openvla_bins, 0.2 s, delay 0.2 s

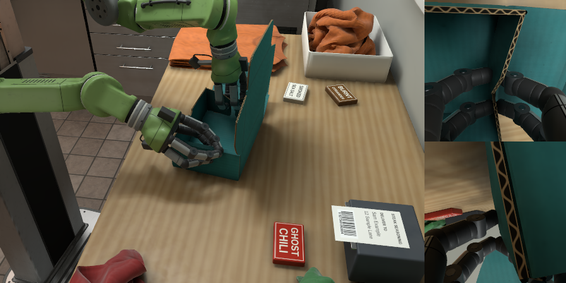R -1 26 844, 87 48 13, 30 -72 63, 3, tips 17 -2 143, 18 17 143, -18 5 148, -18 -5 148. L 55 -94 1029, 18 71 68, 29 -70 65, 0, tips 17 4 146, 18 -9 141, -18 -7 140, -18 7 141. Base. Camera 613, 0 -78 -63

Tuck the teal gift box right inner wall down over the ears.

128 128 128 128 128 128 0 128 128 128 128 128 128 128 128 128 128 128 128 128 128 128 128 128 128 0 128 128 128 128 128 128 128 128 128 128 128 128 128 128 128
